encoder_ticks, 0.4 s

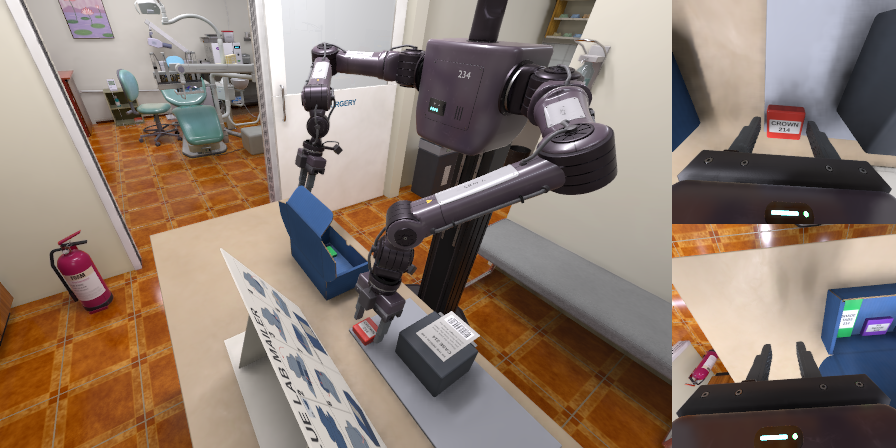R joints 94 54 -106 112 -68 -16 146, 487 -218 161, 26 0 -96, 0 100 0, 35. L joints 83 40 -115 80 -51 -8 131, 563 249 34, 20 0 -98, -1 100 0, 65. Torso joints 858. Base. Camera 880 582 635, -45 -69 -57, -85 53 2
3115,2660,837,3326,1273,1866,3713,35,2988,2502,739,2954,1471,1954,3536,65,858,0,0,2048

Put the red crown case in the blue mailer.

3115,2661,837,3326,1273,1866,3713,35,2976,2493,731,2938,1488,1955,3532,48,857,0,0,2048
